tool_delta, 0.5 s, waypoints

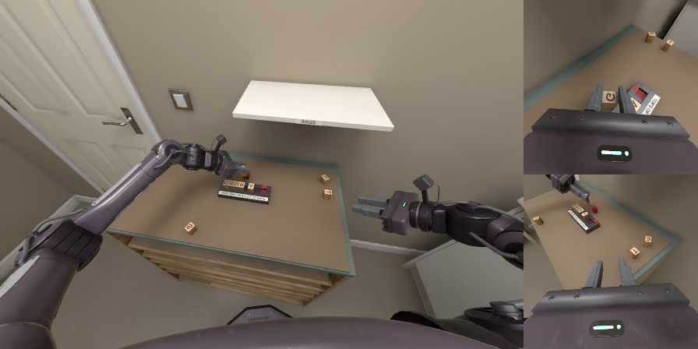R 285 434 279, -58 57 58, 71 0 71, 29. L -69 493 492, 71 59 38, 47 0 -88, 27. Base. Camera 1480, 0 74 68, 100 0 0

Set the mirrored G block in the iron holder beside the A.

R500500500 L518576524445500539496 B500500500
